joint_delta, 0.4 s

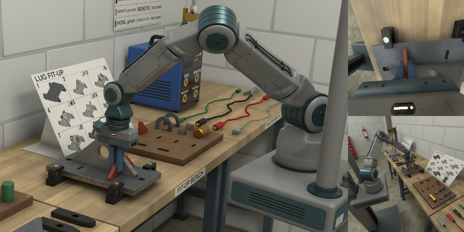R joints -65 50 -42 99 43 48 84, 491 309 889, 0 0 -100, 99 16 0, 9. Torso joints 550. Base. Camera -546 1505 1524, 55 -78 -29, -80 -59 6

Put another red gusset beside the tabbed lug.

R499501499500501501505517
